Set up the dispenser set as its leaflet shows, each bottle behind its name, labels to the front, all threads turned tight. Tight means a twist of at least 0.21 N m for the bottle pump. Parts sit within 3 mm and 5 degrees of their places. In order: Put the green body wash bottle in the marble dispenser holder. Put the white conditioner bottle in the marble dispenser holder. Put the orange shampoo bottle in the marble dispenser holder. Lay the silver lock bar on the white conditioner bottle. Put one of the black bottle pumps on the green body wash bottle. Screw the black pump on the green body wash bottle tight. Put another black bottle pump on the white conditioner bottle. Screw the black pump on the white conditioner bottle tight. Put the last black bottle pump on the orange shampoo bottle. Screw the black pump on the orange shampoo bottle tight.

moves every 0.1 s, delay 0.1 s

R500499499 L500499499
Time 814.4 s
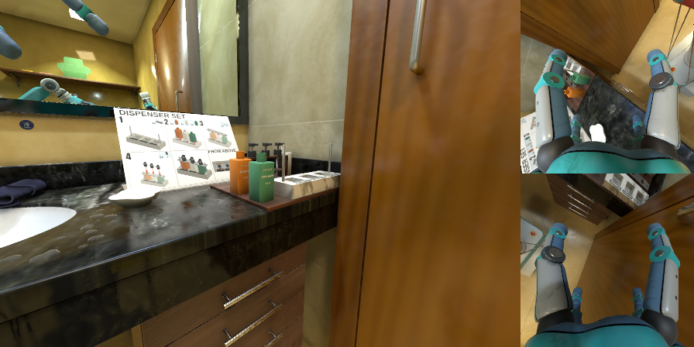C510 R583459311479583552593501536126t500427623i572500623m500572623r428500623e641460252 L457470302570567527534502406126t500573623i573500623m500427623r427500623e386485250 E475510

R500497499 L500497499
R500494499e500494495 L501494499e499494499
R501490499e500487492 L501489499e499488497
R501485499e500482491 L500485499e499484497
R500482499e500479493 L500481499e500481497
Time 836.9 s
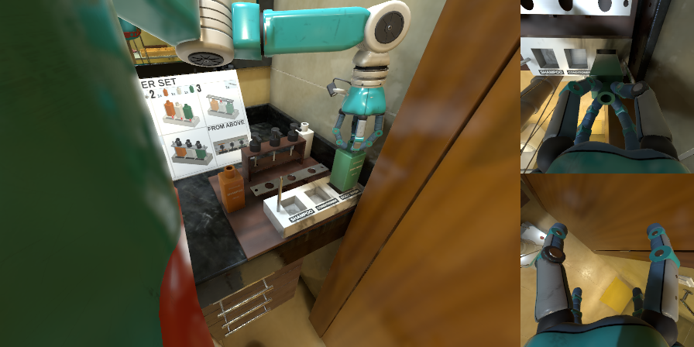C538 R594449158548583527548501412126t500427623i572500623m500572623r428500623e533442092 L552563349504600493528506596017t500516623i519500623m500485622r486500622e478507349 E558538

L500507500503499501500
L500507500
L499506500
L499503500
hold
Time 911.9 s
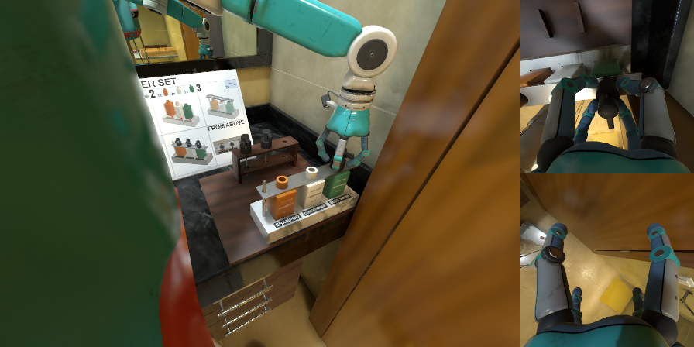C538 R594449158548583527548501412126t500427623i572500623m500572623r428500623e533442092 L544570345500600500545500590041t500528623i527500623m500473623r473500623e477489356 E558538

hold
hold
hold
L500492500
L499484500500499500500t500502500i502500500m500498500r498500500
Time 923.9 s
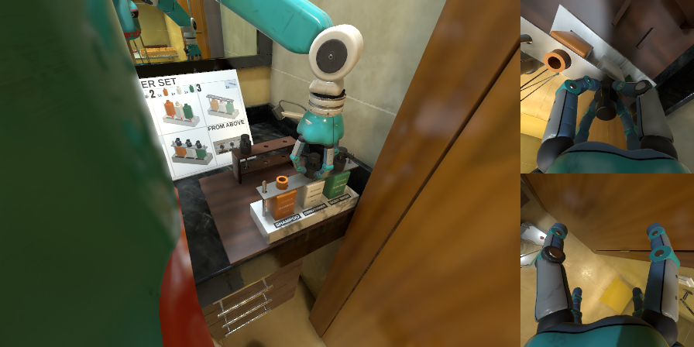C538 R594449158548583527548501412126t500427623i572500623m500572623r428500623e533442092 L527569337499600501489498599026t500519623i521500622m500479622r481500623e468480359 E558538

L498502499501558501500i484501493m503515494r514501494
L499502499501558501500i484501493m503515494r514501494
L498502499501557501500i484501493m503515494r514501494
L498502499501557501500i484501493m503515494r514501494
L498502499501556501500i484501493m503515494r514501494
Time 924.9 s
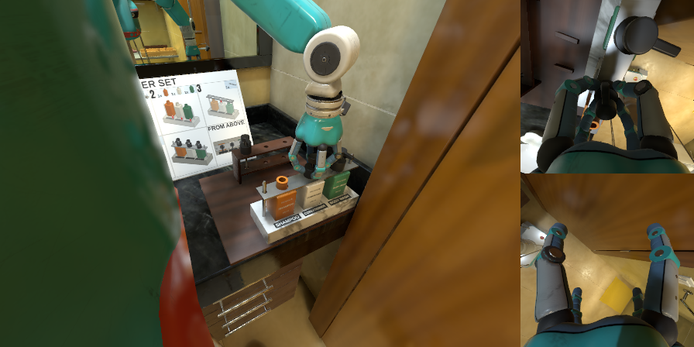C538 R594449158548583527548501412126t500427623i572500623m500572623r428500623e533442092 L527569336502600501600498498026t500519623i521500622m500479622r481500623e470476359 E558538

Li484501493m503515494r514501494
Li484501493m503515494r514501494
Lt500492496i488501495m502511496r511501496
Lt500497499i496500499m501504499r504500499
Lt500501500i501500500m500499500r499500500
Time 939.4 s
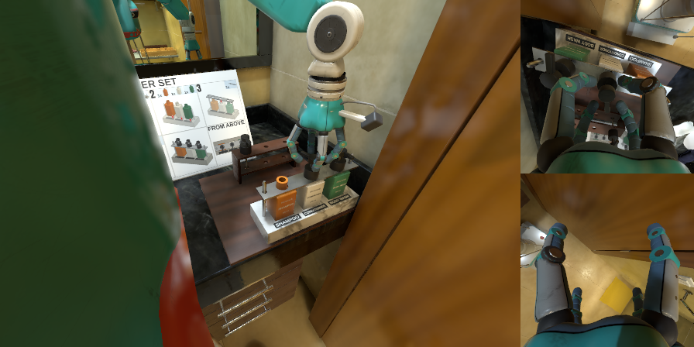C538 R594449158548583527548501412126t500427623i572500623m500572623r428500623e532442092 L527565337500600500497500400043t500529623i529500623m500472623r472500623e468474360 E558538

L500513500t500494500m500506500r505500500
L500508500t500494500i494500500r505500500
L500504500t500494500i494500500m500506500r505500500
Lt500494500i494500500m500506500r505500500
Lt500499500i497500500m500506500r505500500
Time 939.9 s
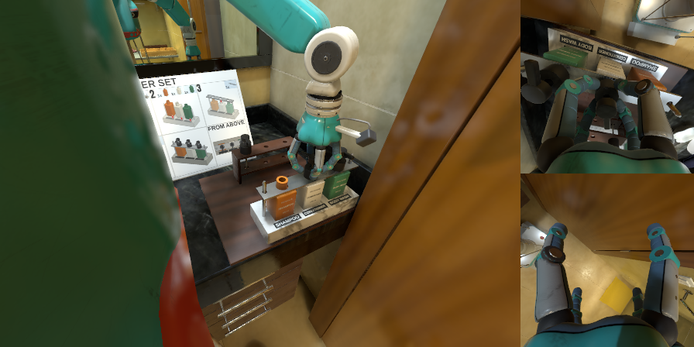C538 R594449158548583527548501412126t500427623i572500623m500572623r428500623e532442092 L527569337500600500496500400029t500521624i522500624m500478624r478500623e469477359 E558538

Lt500500499i500500499m500501499r505500500
L499499500t500494498i492500497m500508497r505500498
Lt500487495i484500493m500515493r513500494
L499499500500502500500t500486494i482500492m500518492r515500492
L500499500500510500500
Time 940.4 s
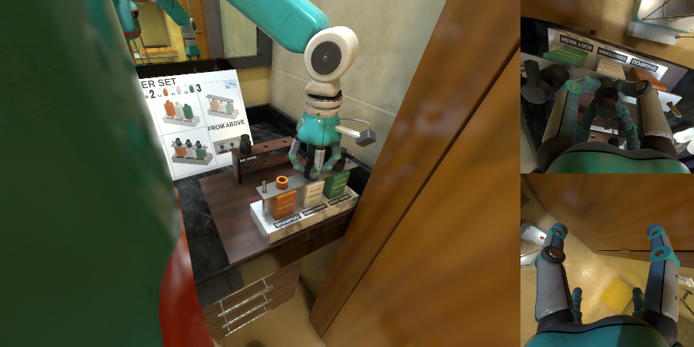C538 R594449158548583527548501412126t500427623i572500623m500572623r428500623e532442092 L527569337500600500495500400027t500520624i521500623m500480624r481500623e469477359 E558538

L500499500500520500500r514500493
L500499500501535500500e503494500
L500499500501549500500
L500500500501555501500
L500500500501557501500
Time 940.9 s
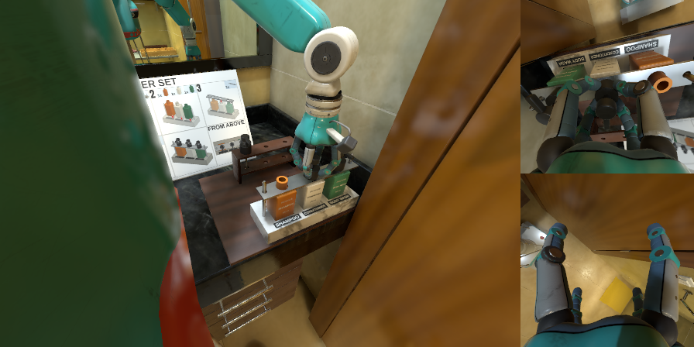C538 R594449158548583527548501412126t500427623i572500623m500572623r428500623e532442092 L527570337500600500425500433026t500520623i521500623m500480624r481500623e471475359 E558538

L500500500501557500500e506494499
L500500500501558500500i482500492m501518491r515500493
L500500500501558500500t500487494m501519490r516500492
L500500499501558500500t500486494i481500491m501520490r517500492
L500500499501558500500t500484493i479500490m501522489r519500490
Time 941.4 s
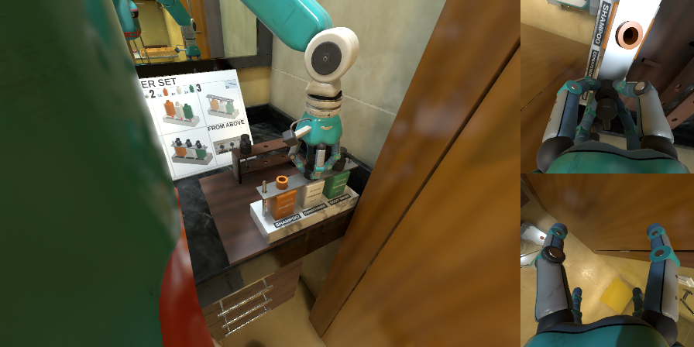C538 R594449158548583527548501412126t500427623i572500623m500572623r428500623e532442092 L527570337500600500402500522026t500520623i521500623m500480623r481500623e472473359 E558538

L500500499501558500500t500484492i478500489m501523488r520500489e506495499
L500500499501558500500m501523488
L500500499501557500500m501523488
L500500499501557500500
L500500499501556500500
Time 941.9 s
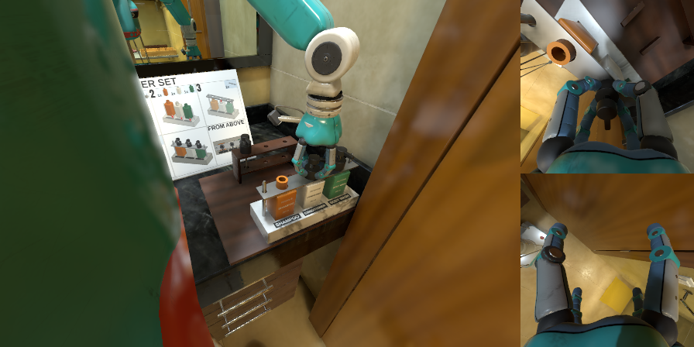C538 R594449158548583527548501412126t500427623i572500623m500572623r428500623e533442092 L527570337500600500471500596026t500520623i520500623m500480623r481500623e474471359 E558538

L500500499501549500500e504496499
L500500499501539500500
L500500499501529500500
L499500499500522500500
L499500499500516500500
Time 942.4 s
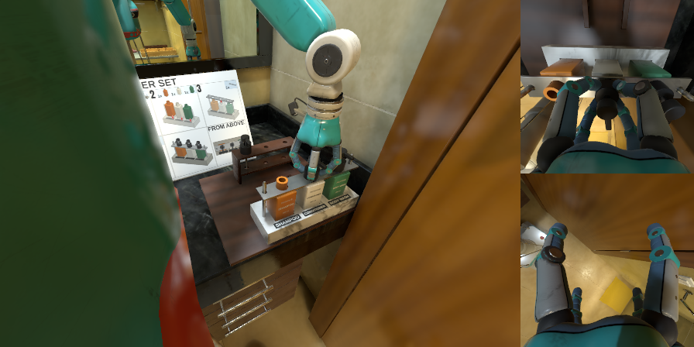C538 R594450158548583527548501412126t500427623i572500623m500572623r428500623e532442092 L527570337500600500537500593026t500520623i520500623m500480623r481500623e476470358 E558538

L499500499500510500500
L499500499500506500500
hold
hold
Lt500487494i483500492m501517491r515500492
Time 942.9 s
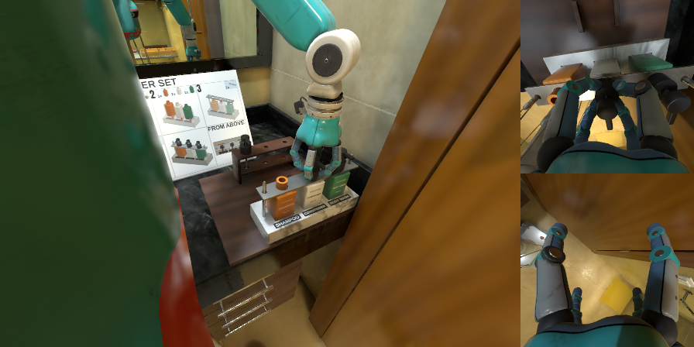C538 R594450158548583527548501412126t500427623i572500623m500572623r428500623e532442092 L527570337500600500545500589026t500520623i520500623m500480623r481500623e476470358 E558538

Lt500496498i494500498m500506498r506500498
Lt500501500i501500500m500499500r499500500
Lt500502500i502500500m500498500r498500500
Lt500503500i503500500m500497500r497500500
Lt500504500i504500500m500496500r496500500
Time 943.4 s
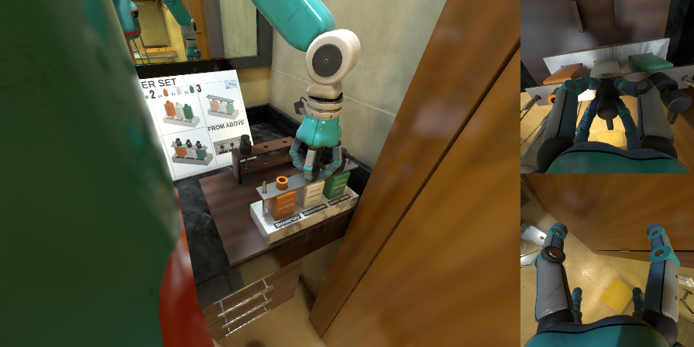C538 R594450158548583527548501412126t500427623i572500623m500572623r428500623e532442092 L527570336500600500546500589031t500523624i523500623m500478623r478500623e476470358 E558538

Lt500507499i507500500m500493500r493500500
L500498500t500505499i505500500r495500500
Li503500500
hold
hold
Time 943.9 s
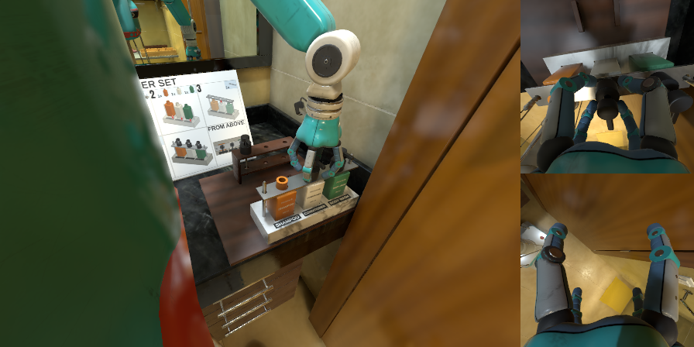C538 R594450158548583527548501412126t500427623i572500623m500572623r428500623e532442092 L527570336500600500546500589044t500529623i529500623m500471623r472500623e476470358 E558538

Lt500499500
hold
hold
L500492500
L500484499t500502500i502500500m500498500r498500500
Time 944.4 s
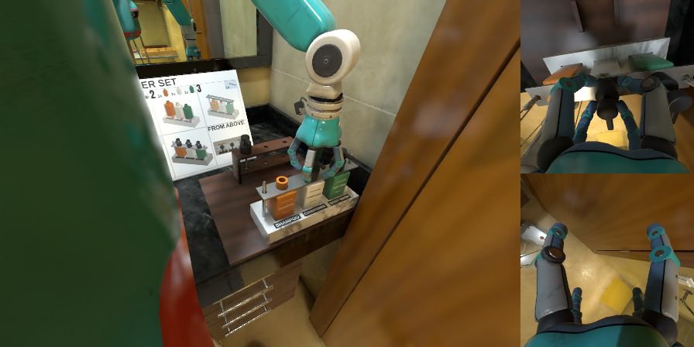C538 R594450158548583527548501412126t500427623i572500623m500572623r428500623e532442092 L527569336500600500546500589043t500528623i529500623m500471623r472500623e475469358 E558538

L499471499
L499461499r498500500e490475500
L499455500
L499456499
L499465499
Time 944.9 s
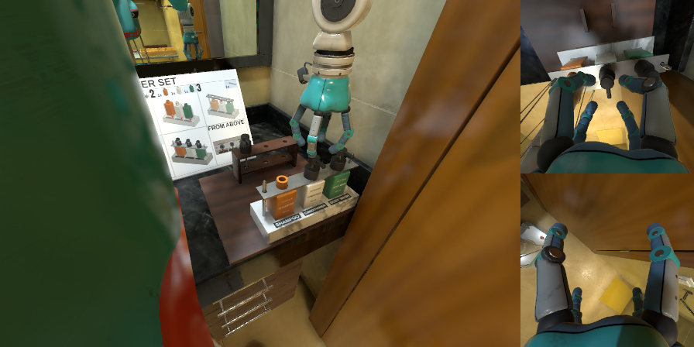C538 R594449158548583527548501412126t500427623i572500623m500572623r428500623e532442092 L527550336500600500546500589047t500530623i530500623m500469624r470500623e469457358 E558538

L499477500
L500488500
hold
hold
hold
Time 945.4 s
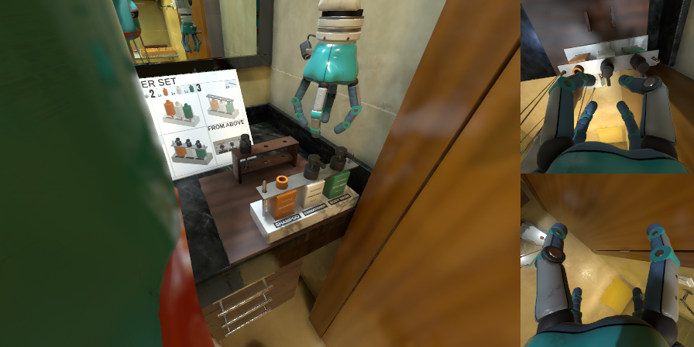C538 R594449158548583527548501412126t500427623i572500623m500572623r428500623e532442092 L527543336500600500546500589047t500530623i530500623m500469624r470500623e467454358 E558538

hold
hold
hold
L500500500500498499500
L500501499499495499500
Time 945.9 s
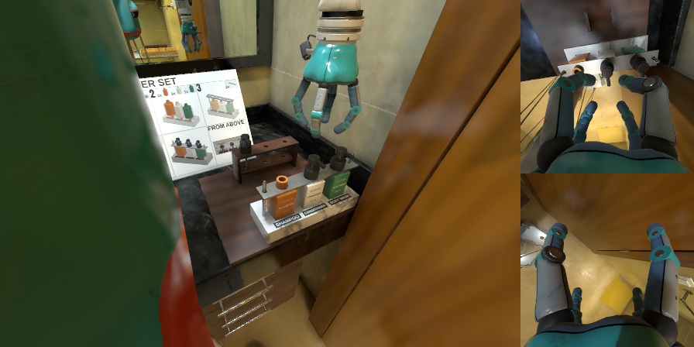C538 R594449158548583527548501412126t500427623i572500623m500572623r428500623e532442092 L527544336500600500545500589047t500530623i530500623m500469624r470500623e467454358 E558538

L500502499499491500500e498506502
L501502499498487500500
L501504499498484499500e496515503
L501505498498481499500e493518504
L499506499497477499500e493519503
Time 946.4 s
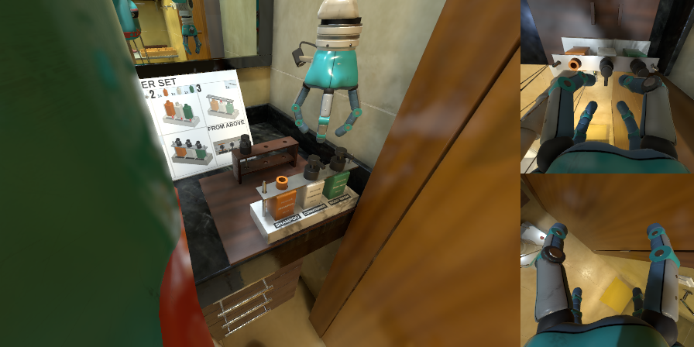C538 R594449158548583527548501412126t500427623i572500623m500572623r428500623e532442092 L528546336501600497521503598047t500530623i530500623m500469624r470500623e466461359 E558538

L500506501497473500500e492519503
L499507502496470500500e489522503
L498507503496467500500e486523503
Re501500500 L496507506496464500500e485524502
L494508509496462501500e482524501
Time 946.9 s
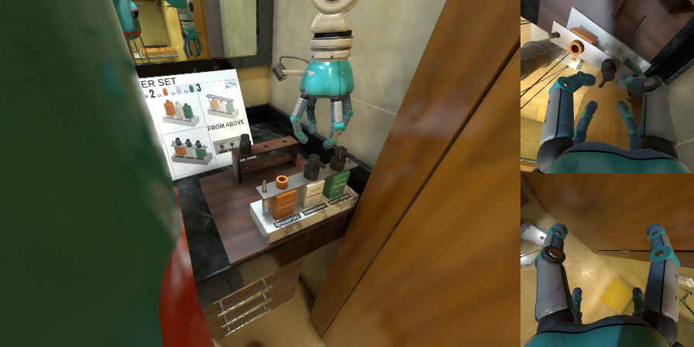C538 R594449158548583527548501412126t500427623i572500623m500572623r428500623e533442092 L527550337504600493464509593047t500530623i530500623m500469624r470500623e459472361 E558538

L492508511496459501500e480523500
L490507513496457502500e480525498
L487506516496456502500e478522497
L484508519497455503500e476522496
L481507520498455503500e476520495
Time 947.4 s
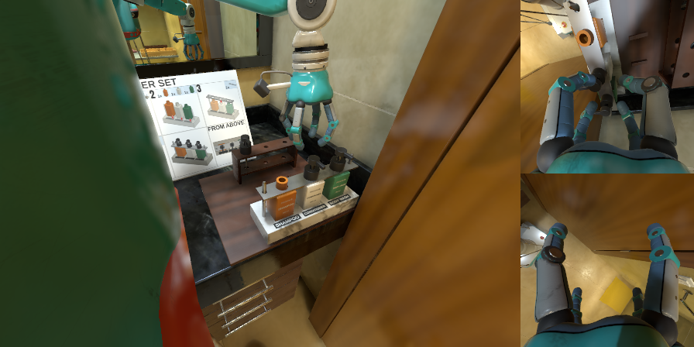C538 R594449158548583527548501412126t500427623i572500623m500572623r428500623e533442092 L521555345507599491408510539047t500530623i530500623m500469624r470500623e448484359 E558538

L479506521498455503500e475517494
L476505522498455504500e473515493
L474504523499456504500e476512493
L473504523500458504500e475511492
L473503521500460504500e477508492
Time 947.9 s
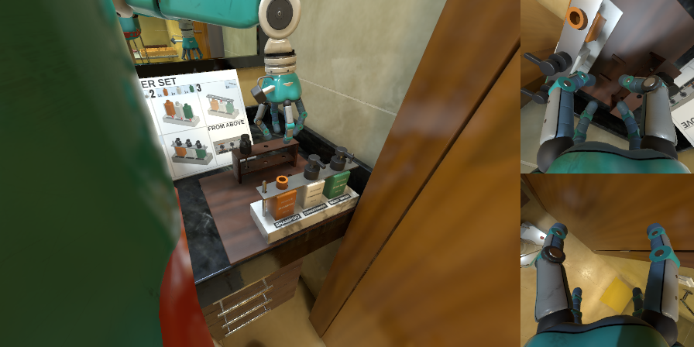C538 R594449158548583527548501412126t500427623i572500623m500572623r428500623e533442092 L508558357505600495409503459047t500530623i530500623m500469624r470500623e434491356 E558538

L473502520500463503500e478506492
L473501519501466503500e479505492
L474500517502469503500e482503493
L477499514502473503500e485501494
L480498512501477502500e486501494
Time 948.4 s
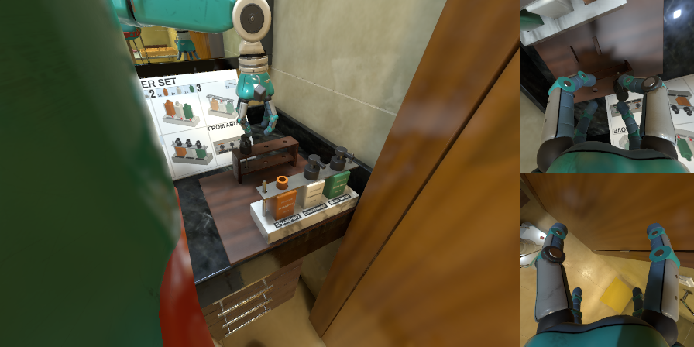C538 R594449158548583527548501412126t500427623i572500623m500572623r428500623e533442092 L494559366501600500449500414047t500530623i530500623m500469624r470500623e424493352 E558538

L483498510501482502500e489501495
L487499507501487502500e491501496
L491499504501491501500e496501498
L496499502
hold
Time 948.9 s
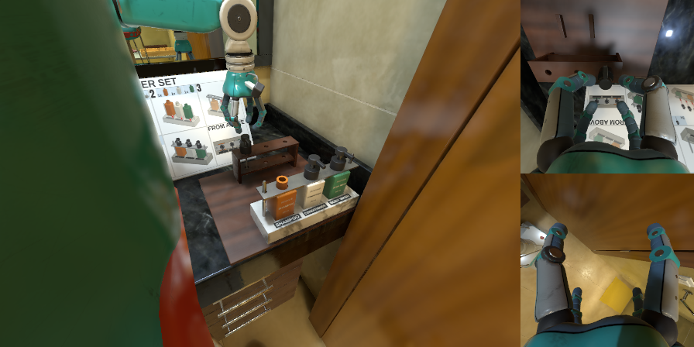C538 R594449158548583527548501412126t500427623i572500623m500572623r428500623e533442092 L488559370499600501469501405047t500530623i530500623m500469624r470500623e420494350 E558538

L500499500500500500500
hold
hold
L500504501
L500510501501501500500
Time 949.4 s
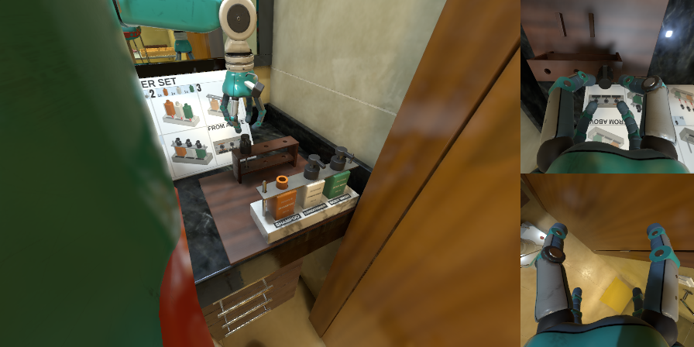C538 R594449158548583527548501412126t500427623i572500623m500572623r428500623e533442092 L488559370499600501469501405047t500530623i530500623m500469624r470500623e420494350 E558538

L501519502
L501525502
L500526502500501500500
L500524501t500497501i495500500m500505500r504500500
L500517500t500496501i494500500m500506500r505500500
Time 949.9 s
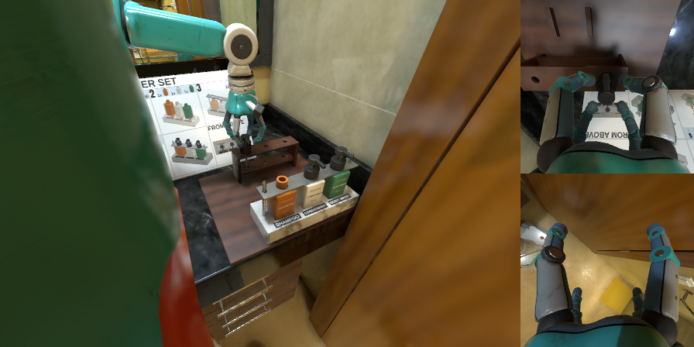C538 R594449158548583527548501412126t500427623i572500623m500572623r428500623e533442092 L488572371499600502468501405046t500530623i530500623m500470624r470500623e422501348 E558538

L500510500501500500500t500495500m500506500r505500500
L499504500t500494500i494500500m500506500r505500500
Lt500494500i494500500m500506500r505500500
Lt500494500i494500500m500506500r505500500
L500499500t500494500i494500500m500506500r505500500
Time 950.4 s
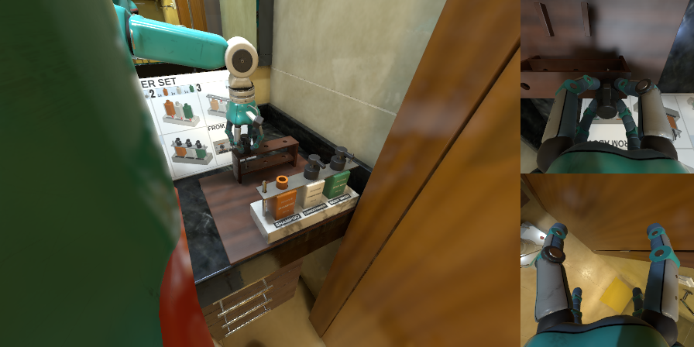C538 R594449158548583527548501412126t500427623i572500623m500572623r428500623e533442092 L488575371499600503467502405030t500522624i522500624m500478624r478500623e423503348 E558538

Lt500499499i499500499m500501499r505500500
Lt500496498i494500497m500506497r504500498
L500498500t500491496i488500494m500512494r510500495
L500492500t500489496i486500494m500514494r512500494
L500483500t500490496
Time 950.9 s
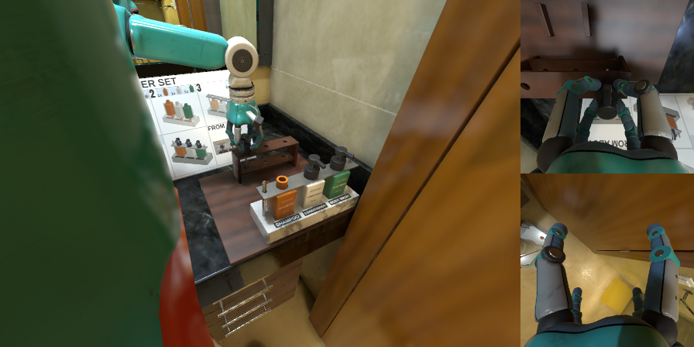C538 R594449158548583527548501412126t500427623i572500623m500572623r428500623e533442092 L488574371499600503467502405027t500520623i521500623m500480623r480500623e423502348 E558538

L500471499
L500460498
L502453495500499500500
L504450492499498500500
L508448483499495500500
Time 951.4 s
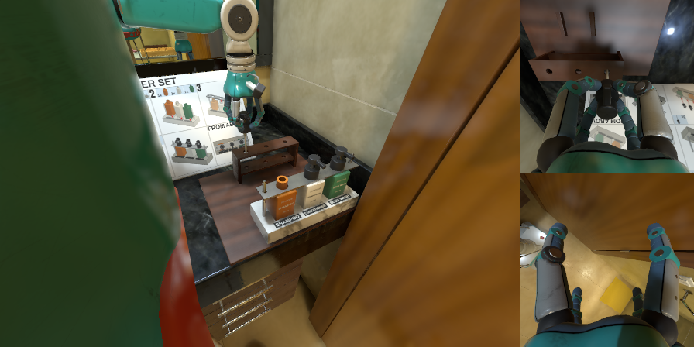C538 R594449158548583527548501412126t500427623i572500623m500572623r428500623e533442092 L489553369499600503469502405027t500520624i520500623m500480623r480500623e420491351 E558538

L512448474499492500500
L517452465499489499500
L520459459499487499500
L523477453499485500500
L525494449499483499500t500489495i485500494m500516494r514500494e532509509
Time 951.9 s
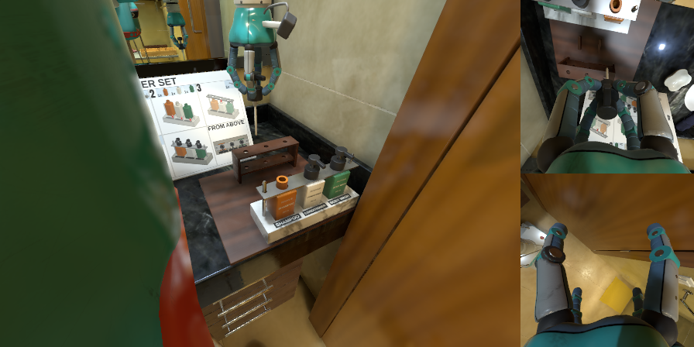C538 R594449158548583527548501412126t500427623i572500623m500572623r428500623e533442092 L499532350499600502489502401027t500520624i520500623m500480623r480500623e428487355 E558538

L525512449499483499500t500490496i486500495m500514495r512500495e535518506
L523522454498485499500e535524502
L518521465499489499500i487500494m500513494r511500495e527518501
L511514478499492499500i487500494e516510500
L504507489
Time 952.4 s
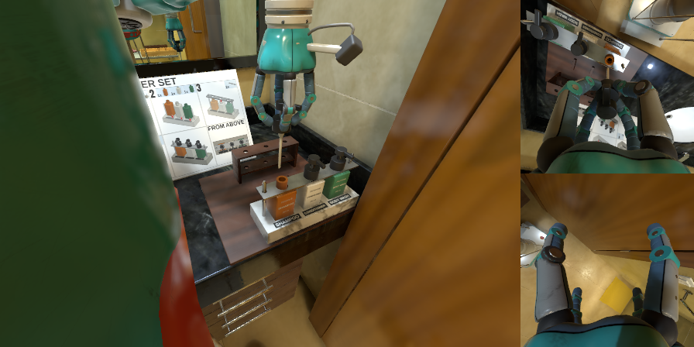C538 R594449158548583527548501412126t500427623i572500623m500572623r428500623e533442092 L510540329500600501513501401027t500520624i520500623m500480623r480500623e444496356 E558538

hold
hold
L500499500
hold
L500502500501499500500
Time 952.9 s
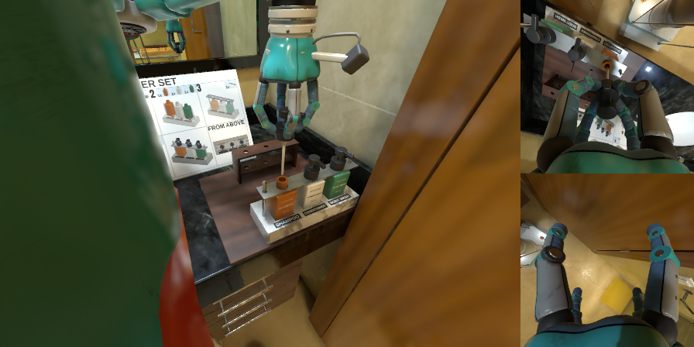C538 R594449158548583527548501412126t500427623i572500623m500572623r428500623e533442092 L510541328500600500514500401027t500520624i520500623m500480623r480500623e444497356 E558538

L500507500
L499517500501499500500
L499525500501499500500
L500531500
L500532500
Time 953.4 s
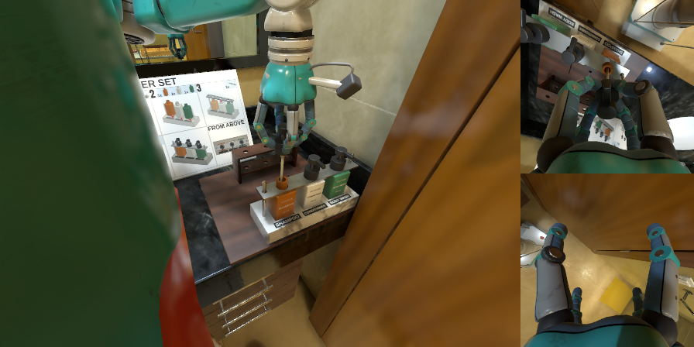C538 R594449158548583527548501412126t500427623i572500623m500572623r428500623e533442092 L510551328500600502515502401027t500520624i520500623m500480623r480500623e443502354 E558538

L499526501
L500517501
L500508500
hold
hold
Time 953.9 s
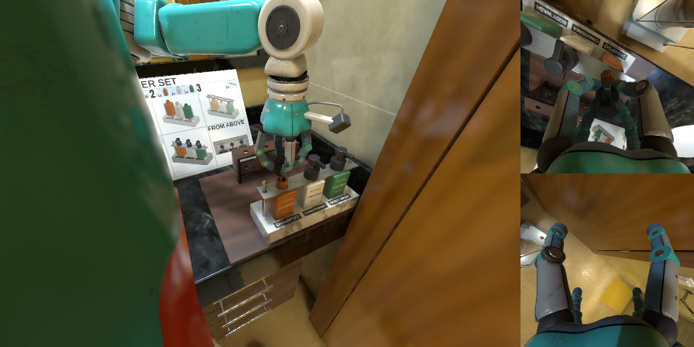C538 R594449158548583527548501412126t500427623i572500623m500572623r428500623e533442092 L510560328500600502515502401027t500520624i520500623m500480623r480500623e442506353 E558538

hold
L501503499502500503500
L503507498504500506500
L505508497504500507500
L504508497504500506500
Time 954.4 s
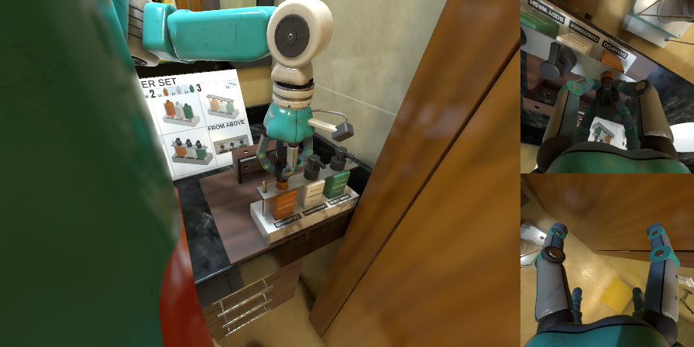C538 R594449158548583527548501412126t500427623i572500623m500572623r428500623e533442092 L511563328493600506515507401027t500520624i520500623m500480623r480500623e448509352 E558538

L502507498
L500505499501500501500
L498502501
L497500502
L496500502
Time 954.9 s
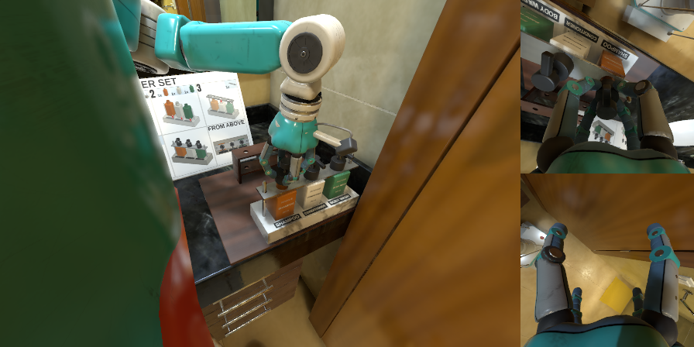C538 R594449158548583527548501412126t500427623i572500623m500572623r428500623e533442092 L511565328490599508515510402027t500520624i520500623m500480623r480500623e449510351 E558538

L496500503
L496499503498500497500
L496499502496500494500
L496500502495501493500t500488494i485500493m501515493r514500494
L496500502495501494500t500487494i483500492m501517493r515500493
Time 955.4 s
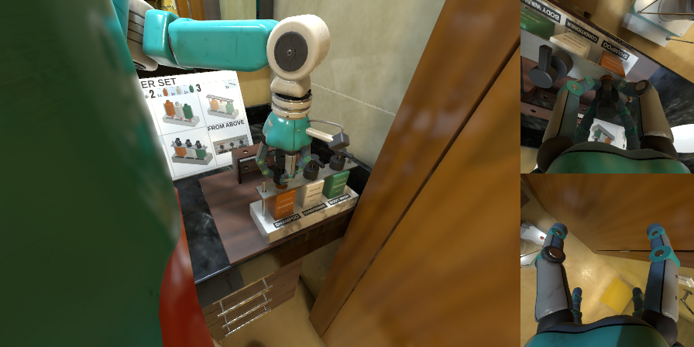C538 R594449158548583527548501412126t500427623i572500623m500572623r428500623e533442092 L510566329499600502514502401026t500520623i520500623m500480623r480500623e443508352 E558538

L498501501497500496500i482500491m501517492r516500492
L499502500t500487494m501517492r515500493
L500505499i482500492m501517492
L501507499
L500505499
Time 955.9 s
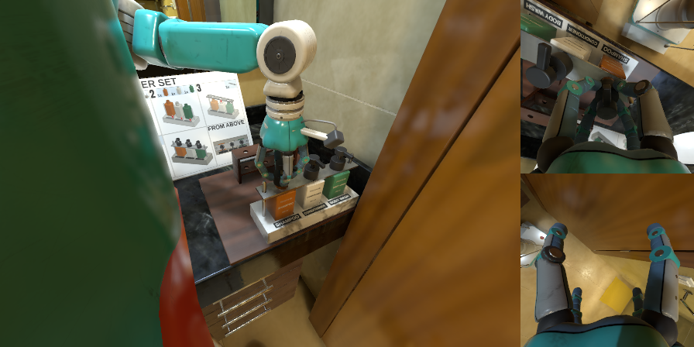C538 R594449158548583527548501412126t500427623i572500623m500572623r428500623e533442092 L510568328501600500515500401026t500520623i520500623m500480623r480500623e441509351 E558538

hold
hold
hold
L499501500500509500500
L499501500500520500500
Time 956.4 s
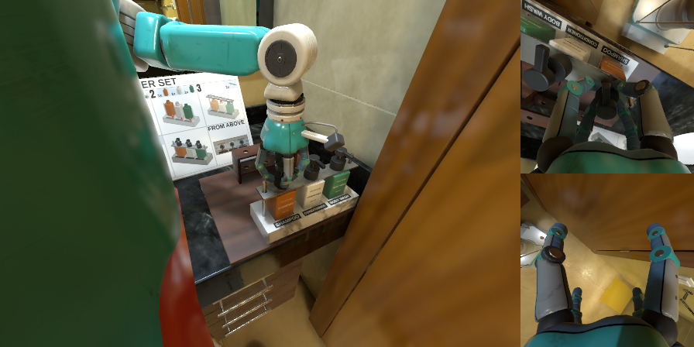C538 R594449158548583527548501412126t500427623i572500623m500572623r428500623e533442092 L510568328501600500510500400026t500520623i520500623m500480623r480500622e441509351 E558538

L500501500500534501500m501517492
L500501500500546501500m501517492
L500502500500552501500m501517492
L499502500500554500500m501517492
L499501500500555500500m501517492
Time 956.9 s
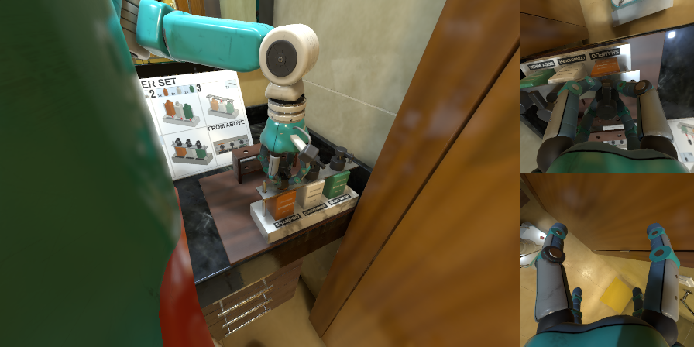C538 R594449158548583527548501412126t500427623i572500623m500572623r428500623e533442092 L510568328501600499435500424026t500520623i520500623m500480623r480500622e443503354 E558538

L500501500501555501500m502517492r515501493
L500502500501555501500m502517492r515501493
L500501500500554501500m502517492r515501493
L499501500500554501500m502517492r515501493e506487505
L499502500501555501500m502517492r515501493
